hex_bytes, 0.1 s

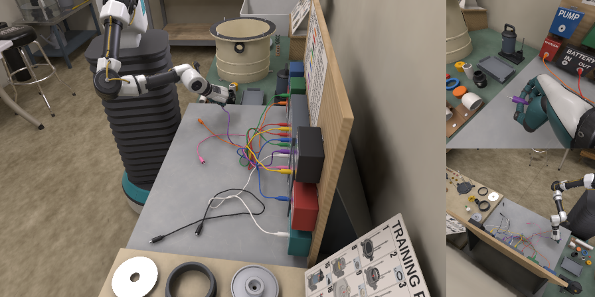R -53 736 1204, -5 90 43, 99 0 12, 1, tips 18 35 105, 19 57 107, 6 45 63, -10 43 56, -22 42 51. Base. Camera 1583, -3 64 77, 100 5 0

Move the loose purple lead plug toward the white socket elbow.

81B7D889A85784B74AFFF800800800800800800800800800800800800800800800800800800
